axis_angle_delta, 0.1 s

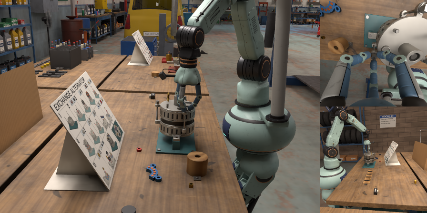R 306 349 172, 1 1 -100, -40 -92 -1, 17, tips 0 -16 146, 15 9 146, -14 8 146. Base. Camera 358 1418 536, 4 -95 -32, -100 -5 3

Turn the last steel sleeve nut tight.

position: 0.0 0.0 0.0; rotation: 0.00 0.00 1.00 1.0; gripper: 1.8; thumb: 0.0 -0.1 0.0; index: 0.0 0.0 0.0; middle: -0.1 0.0 0.0
base: 0.0 0.0 0.0
